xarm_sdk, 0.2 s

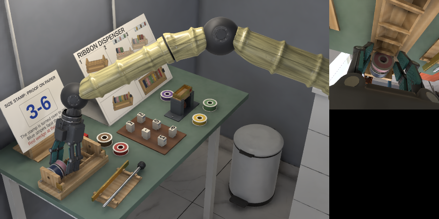R 1041 -245 66, 20 28 -94, -80 60 0, 61. Camera 754 986 1153, -2 -81 -58, -100 3 0
arm.set_servo_cartesian([1041.1, -245.1, 65.7, 179.9, 20.1, -126.6])
arm.set_gripper_position(464)

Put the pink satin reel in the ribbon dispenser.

arm.set_servo_cartesian([1040.7, -247.0, 63.4, 179.8, 19.6, -126.7])
arm.set_gripper_position(502)
